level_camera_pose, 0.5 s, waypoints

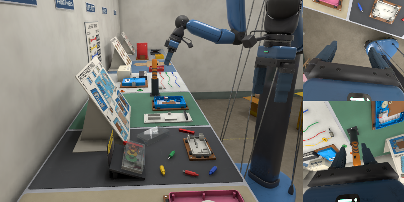R 82 232 1342, -35 93 4, -12 0 -99, 46. L 310 196 617, -7 99 -9, -12 8 99, 94. Base. Camera 1227, -1 32 95, 100 2 0
R520558586465593504488500401046 L578549404493599491488508599094 B500500500

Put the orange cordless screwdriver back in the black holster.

R527554585450586506488500401046 L577549404
